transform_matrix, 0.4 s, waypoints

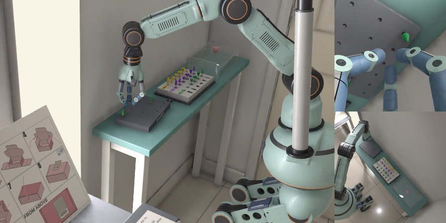R 485 321 84, 0 0 -100, 99 13 0, 16, tips 0 -16 147, 14 8 147, -14 8 147. Base. Camera -288 1576 872, 39 -78 -49, -87 -48 9
matrix: -0.130 0.992 0.000 0.485 0.992 0.130 -0.004 0.321 -0.004 0.000 -1.000 0.084; gripper: 0.016; thumb: 0.000 -0.016 0.147; index: 0.014 0.008 0.147; middle: -0.014 0.008 0.147
base: 0.000 0.000 0.000

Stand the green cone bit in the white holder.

matrix: -0.147 0.989 0.006 0.490 0.989 0.147 0.002 0.349 0.001 0.007 -1.000 0.083
